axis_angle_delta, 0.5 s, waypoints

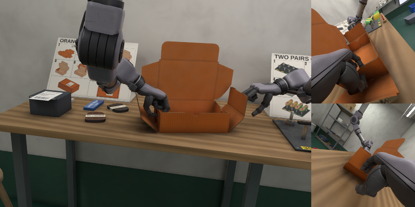R 362 -232 71, -5 49 -87, -8 87 49, 45, tips 15 20 124, 23 80 125, 5 80 125, -11 40 66, -27 37 59. L 327 114 34, -1 -18 -98, -27 95 -17, 0, tips 15 -37 107, 21 -50 109, 5 -45 63, -12 -43 56, -28 -40 51. Base. Camera -601 171 371, 96 -4 -29, -3 -100 6

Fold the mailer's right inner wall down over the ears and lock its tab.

right position: -1.3 9.4 0.6; rotation: 1.00 0.04 0.02 4.2; gripper: 4.9; thumb: 0.0 -0.5 0.0; index: 0.0 -0.2 0.0; middle: 0.0 -0.2 0.0; ring: 0.0 0.0 0.0; little: 0.0 0.0 0.1
left position: -0.4 0.0 0.1; rotation: -0.09 1.00 -0.01 4.7; thumb: 0.3 -1.6 -0.8; index: -0.1 1.5 -1.1; middle: 0.0 0.0 0.0; ring: 0.0 0.1 0.0; little: 0.0 0.0 0.0
base: 0.0 0.0 0.0
